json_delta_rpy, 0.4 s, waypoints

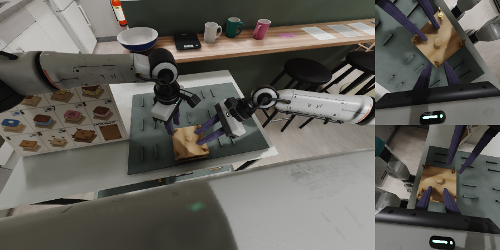R 355 -102 75, 0 66 -75, 100 0 0, 38. L 406 -6 98, 0 0 -100, -84 54 0, 40. Base. Head -10 57. Camera 137 -12 525, 53 -10 -84, -18 -98 0

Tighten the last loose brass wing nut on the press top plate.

{"right": {"position": {"x": -1.4, "y": -1.6, "z": -11.8}, "rotation": {"roll": -1.3, "pitch": 0.2, "yaw": 0.3}, "grip": 0.30}, "left": {"position": {"x": -24.8, "y": -0.2, "z": 11.0}, "rotation": {"roll": 0.0, "pitch": 0.1, "yaw": 35.8}, "grip": 0.29}, "head": {"pan": 0.1, "tilt": -0.1}}
